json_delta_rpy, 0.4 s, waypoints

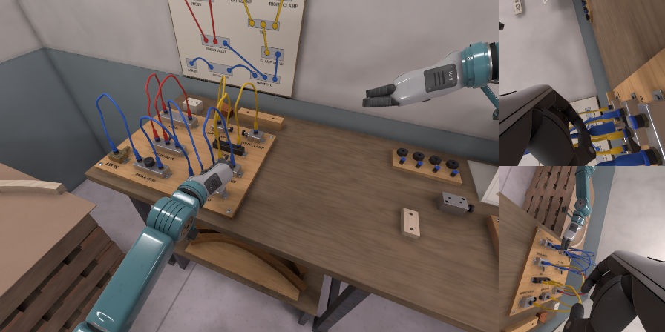R 528 -317 333, 75 15 -64, -20 98 -1, 10, tips 17 29 107, 18 65 108, 6 44 74. L 590 26 126, 91 12 -41, -24 93 -26, 0, tips 18 -38 106, 19 -52 108, 7 -45 63. Base. Head -7 46. Camera 134 -10 585, 69 -9 -72, -13 -99 0

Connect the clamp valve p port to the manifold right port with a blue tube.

{"right": {"position": {"x": 0.0, "y": 0.0, "z": -0.1}, "grip": 0.11, "thumb": {"thumb_x": 0.2, "thumb_y": -0.6, "thumb_z": 0.0}, "index": {"index_x": -0.3, "index_y": 0.4, "index_z": -0.4}, "middle": {"middle_x": 0.0, "middle_y": 0.1, "middle_z": 0.2}}, "left": {"position": {"x": 0.2, "y": 0.5, "z": -11.4}, "thumb": {"thumb_x": 3.4, "thumb_y": -23.5, "thumb_z": -16.8}, "index": {"index_x": 5.7, "index_y": 22.2, "index_z": -19.1}, "middle": {"middle_x": 0.0, "middle_y": 0.0, "middle_z": -0.1}}, "base": {"forward": 0.2, "left": -0.1, "turn_left": 0.0}}
